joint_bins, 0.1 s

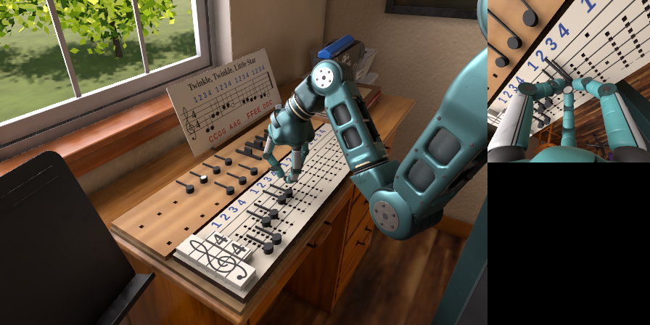R joints 71 10 125 27 -101 151, 247 -320 82, 2 0 -100, -88 47 -2, 14, tips 0 -16 151, 13 8 151, -13 8 152. Torso joints 635. Base. Camera 432 315 528, -11 -84 -53, -99 15 -3

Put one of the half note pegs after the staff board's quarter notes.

132 126 126 130 130 124 0 128 128 128 128 128 128 128 128 128 128 128 128 128
